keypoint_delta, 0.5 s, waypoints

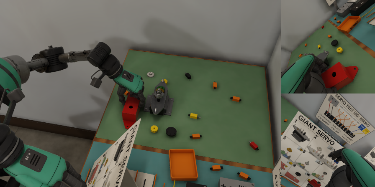R -179 593 300, 0 100 0, 98 0 -22, 96, tips 15 -12 123, 21 106 124, 4 106 125, -13 107 122, -28 104 102. L -36 803 717, 1 100 0, -98 1 21, 27, tips 15 -17 124, 15 -74 125, 6 -45 62, -10 -43 56, -22 -41 51. Base. Camera 1645, -1 72 69, 100 1 0

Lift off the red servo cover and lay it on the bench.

R501500500 L501500500496500501505500500t501503500i499497500m500500500r500500500l501501500 B500500500
